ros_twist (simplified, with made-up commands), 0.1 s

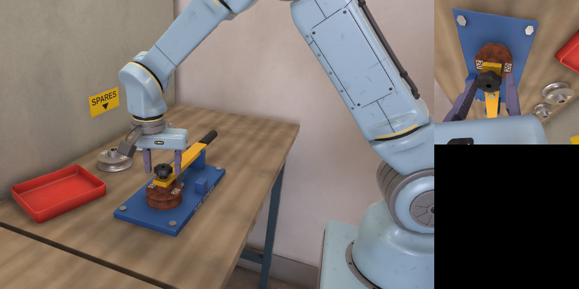R 562 8 97, 0 0 -100, 95 30 0, 52. Base. Camera 227 547 446, 30 -86 -42, -94 -34 4

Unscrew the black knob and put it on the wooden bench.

twist: {linear: {x: -0.006, y: -0.060, z: -0.001}, angular: {x: -0.01, y: 0.02, z: -2.27}}
gripper: {position: 0.052}
cmd_vel: {linear: {x: 0.000, y: 0.000}, angular: {z: 0.00}}
